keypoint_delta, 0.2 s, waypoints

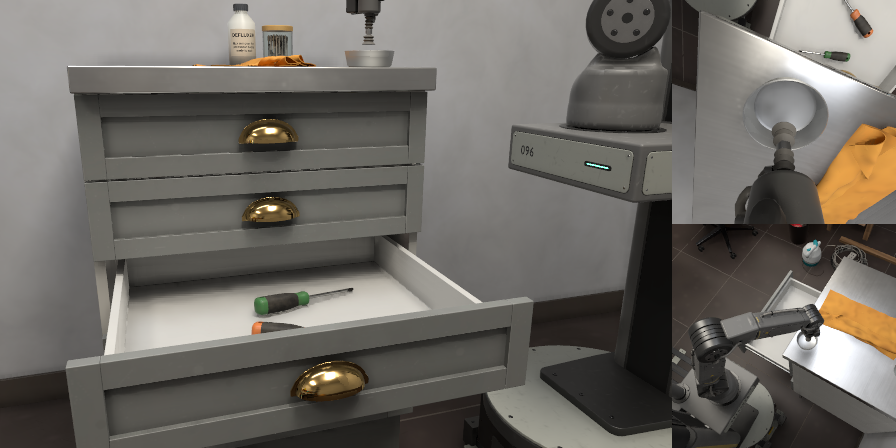R 59 -43 1060, -1 100 0, -60 0 -80, 0. Camera 409, 0 27 96, 100 0 0

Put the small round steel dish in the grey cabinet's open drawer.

R499505499502501501502501501
